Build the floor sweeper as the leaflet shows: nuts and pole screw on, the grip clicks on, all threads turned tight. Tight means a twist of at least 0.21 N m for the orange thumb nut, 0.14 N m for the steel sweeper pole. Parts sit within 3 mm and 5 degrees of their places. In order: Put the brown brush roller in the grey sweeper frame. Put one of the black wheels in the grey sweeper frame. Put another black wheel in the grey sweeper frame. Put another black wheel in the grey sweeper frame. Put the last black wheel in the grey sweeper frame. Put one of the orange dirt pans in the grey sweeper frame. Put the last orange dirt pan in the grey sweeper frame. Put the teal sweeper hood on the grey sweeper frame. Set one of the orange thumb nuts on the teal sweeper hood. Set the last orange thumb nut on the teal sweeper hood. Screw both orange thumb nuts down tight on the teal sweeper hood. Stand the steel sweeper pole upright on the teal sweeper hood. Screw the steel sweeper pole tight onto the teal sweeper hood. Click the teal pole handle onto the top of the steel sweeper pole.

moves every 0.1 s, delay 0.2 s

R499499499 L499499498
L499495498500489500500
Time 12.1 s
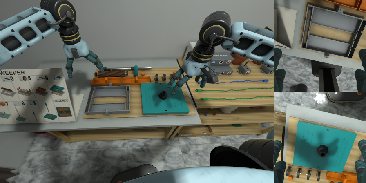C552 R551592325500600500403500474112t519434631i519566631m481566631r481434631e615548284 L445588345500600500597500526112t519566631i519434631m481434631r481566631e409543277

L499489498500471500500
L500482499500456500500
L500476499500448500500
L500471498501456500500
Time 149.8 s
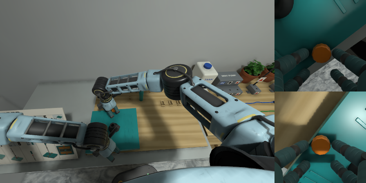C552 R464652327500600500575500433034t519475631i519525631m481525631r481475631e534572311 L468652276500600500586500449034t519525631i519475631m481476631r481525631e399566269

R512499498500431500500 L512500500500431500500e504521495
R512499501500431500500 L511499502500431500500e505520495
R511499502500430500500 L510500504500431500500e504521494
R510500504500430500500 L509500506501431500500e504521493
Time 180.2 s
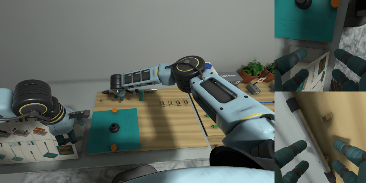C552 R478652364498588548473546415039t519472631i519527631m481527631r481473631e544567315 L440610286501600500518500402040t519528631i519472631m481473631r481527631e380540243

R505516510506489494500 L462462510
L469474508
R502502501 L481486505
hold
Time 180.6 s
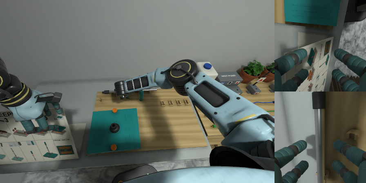C552 R480658370497582558504558419039t519472631i519527631m481527631r481473631e540570313 L426594290501600500518500402040t519528631i519472631m481473631r481527631e377538231

R502500499500500500500 L498498500
hold
hold
R501499499
hold
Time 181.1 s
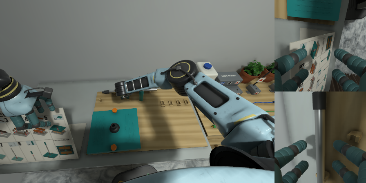C552 R480659371497581558505558419039t519472631i519527631m481527631r481473631e540570313 L422592291500600500518500402040t519528631i519472631m481473631r481527631e377538229

hold
R501500500
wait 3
R501504502t500505500i500495500m500495500r500504500
R501508506
R501511507t500505500i500495500r500504500
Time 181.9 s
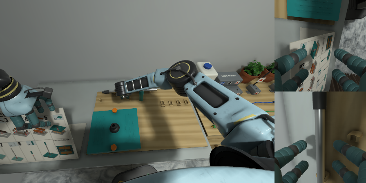C552 R480659371497581558505558419039t519472631i519527631m481527631r481473631e540570313 L422592291500600500518500402040t519528631i519472631m481473631r481527631e377538229

R501511508t500505500i500495500m500495500r500504500
R501511507t500505500i500495500m500495500r500504500
R501509506t500505500i500495500m500495500r500504500
R501507504t500505500i500495500m500495500r500504500
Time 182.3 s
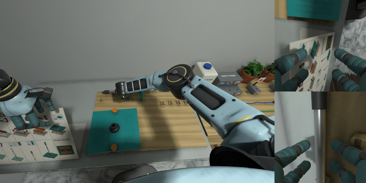C552 R480662373497582558505558419028t519478631i519522631m481522631r481477631e538574312 L422592291500600500518500402040t519528631i519472631m481473631r481527631e377538229

R501505503t500505500i500495500m500495500r500504500
Rt500505500i500495500m500495500r500504500
Rt500499500i500495500m500495500r500504500
Ri500497500m500500501r500504500
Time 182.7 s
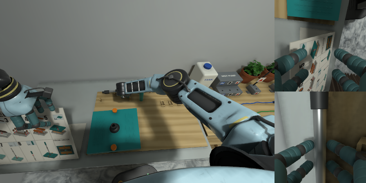C552 R480665375497581558505558419016t519484631i519517631m481517631r481481631e536577310 L422592291500600500518500402040t519528631i519472631m481473631r481527631e377538229

Rt500502499i500499499m500499499r500499500
Rt500513496i500486494m500486494r500514495
Rt500522491i500472485m500471485r500528486
Rt500527485i500463476m500463476r500536477
R502498499t500526486 L502498499501496500500i500501500m500501500r500499500
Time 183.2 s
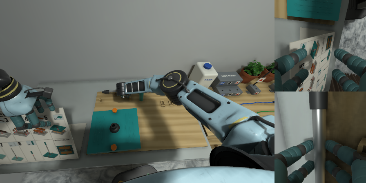C552 R480666376497581558505558419013t519485631i519514631m481514631r481485631e535577310 L422592291500600500518500402040t519528631i519472631m481473631r481527631e377538230

R502494499r500534478 L502491499501478500500t500495499i500508498m500508498r500491498
R502487499501498500500 L502482499500456500500t500500501i500501500m500501500r500499500
R502477498501488500500 L503473499500441500500t500493499i500511498m500511498r500488497
R501468494501476499500 L505468500500435500500t500501501i500497501m500496501r500504501e504485503
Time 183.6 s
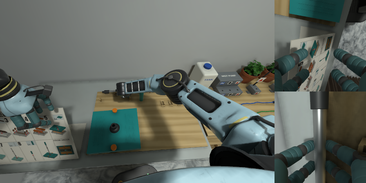C552 R480665376497581558505558419011t519486630i519513631m481513631r481486630e536577310 L422590291500600500532500405035t519526630i519475630m481476630r481524631e377538229

R501460485504462498500 L507464501500433500500m500496501e506481505
R501456475507453497500e555461515 L510461502500432500500e508477506
R500453463511447498500e562467509 L513457503500432500500e511475509
R499451455514446499500e566480501 L516455504500432500500r500501500e514472511
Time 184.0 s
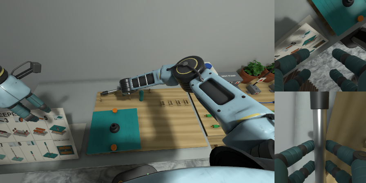C552 R480656374484580558524560423011t519486630i519513631m481513631r481486630e545568315 L423581291500600500584500445033t519525631i519477630m481477630r481523631e378534230

R497451450518446500500e567493494 L521455506500433500500e517469514
R496453449522448501500e564503488 L524457507500433500500e521467515
R496454448527450503500e559511483 L527459509500433500500e524465515
R496455448530451505500e553513480 L530461510500432500500e528465515
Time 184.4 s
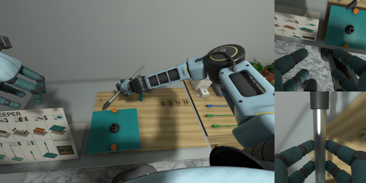C552 R478638358448571547566568469011t519486630i519513631m481513631r481486630e568559316 L429564294500600500595500532037t519526631i519474631m481474631r481526631e382525233

R496455448533453507500e547516478 L533464511500432500500e531464515
R496455448536456509500e540516477 L535466512500432500500e535465514
R495456447539459512500e534519477 L537469513501433499500e538466513
R495457447541462514500e528519478 L538471514501433499500e541468511
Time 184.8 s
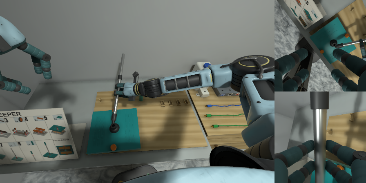C552 R475623340422554532562571532011t519486630i519513631m481513631r481486630e586563310 L439551297500600500542500591037t519526631i519474631m481474631r481526631e391513238

R495459448543465517500 L538473514501433500500e544471510
R495463449544468519500 L538475514500432500500e546474510
R495470451545472521500 L537478513501432500500e541482513
R495479455544476523500e502525488 L535482513501432499500
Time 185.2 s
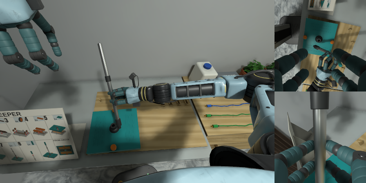C552 R473608322405529513526549583011t519486630i519513631m481513631r481486630e597569302 L452541303500600500464500593037t519527631i519474631m481474631r481526631e405501242

R496495465535482520500e496523493 L533487512501433499500e533492514
R497509475524489514500e493519496 L530493511501435499500e531494513
R498513486512495508500e494514498 L524505508500449499500e519499512
Re496507499 L517515505500465499500e508503511
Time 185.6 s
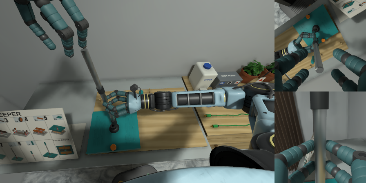C552 R471602308400504494494507600011t519486630i519513631m481513631r481486630e598577298 L464535308499600500408499538037t519527631i519474631m481474631r481526631e419495246

R499503496501499501500 L509516502500481499500e500504508
Rt500524488i500464476m500464476 Le498503505
hold
hold
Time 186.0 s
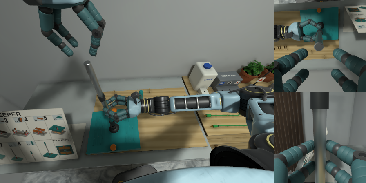C552 R471604305400499491491500600011t519486630i519513631m481513631r481486630e597581297 L470539310500600500400500498037t519527631i519474631m481474631r481526631e424495249

hold
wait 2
R499499499
R498499499
L499499497
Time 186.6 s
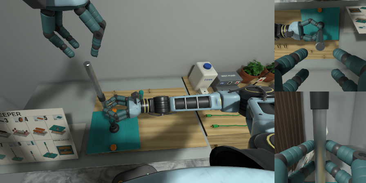C552 R471605305400500491491500600011t519486630i519513631m481513631r481486630e597581297 L470539310500600500400500497037t519527631i519474631m481474631r481526631e423495249

hold
L499500498
hold
hold
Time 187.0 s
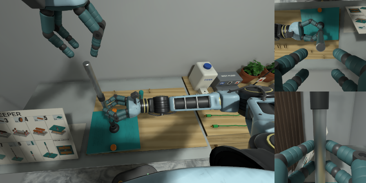C552 R471605305400500491491500600011t519486630i519513631m481513631r481486630e597581297 L470539310500600500400500497037t519527631i519474631m481474631r481526631e423495249

R499501499
R499503499
R499505499
R499506499
R499506499
R499507499e497501502
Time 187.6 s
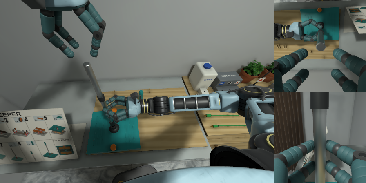C552 R470606305400500491491500600011t519486630i519513631m481513631r481486630e597581297 L470540310500600500400500497037t519527631i519474631m481474631r481526631e423496249

R499507499e497500503
R500507499e497500503
R500506499e497500502
Re498499502
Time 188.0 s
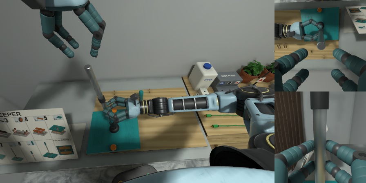C552 R470608306400500491491500600011t519486630i519513631m481513631r481486630e596582298 L470539310500600500400500497037t519527631i519474631m481474631r481526631e423496249

R500499499
hold
hold
hold
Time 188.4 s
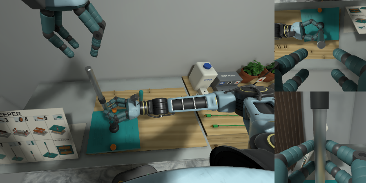C552 R470609306400499491491500600011t519486630i519513631m481513631r481486630e595582298 L470539310500600500400500497037t519527631i519474631m481474631r481526631e423496250

hold
hold
hold
hold
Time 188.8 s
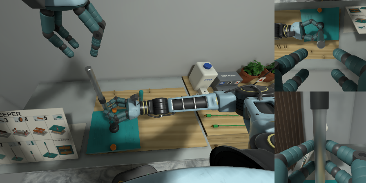C552 R470609305400500491491500600011t519486630i519513631m481513631r481486630e595581298 L470539310500600500400500497037t519527631i519474631m481474631r481526631e423496249

hold
hold
hold
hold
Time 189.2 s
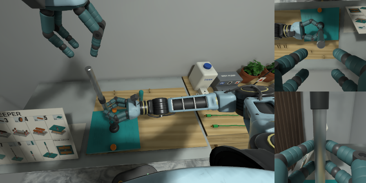C552 R470609305400500491491500600011t519486630i519513631m481513631r481486630e595581298 L470539310500600500400500497037t519527631i519474631m481474631r481526631e423495249

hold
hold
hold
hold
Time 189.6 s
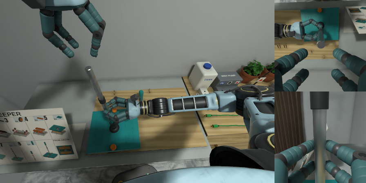C552 R470609305400500491491500600011t519486630i519513631m481513631r481486630e595581298 L470539310500600500400500497037t519527631i519474631m481474631r481526631e423495249

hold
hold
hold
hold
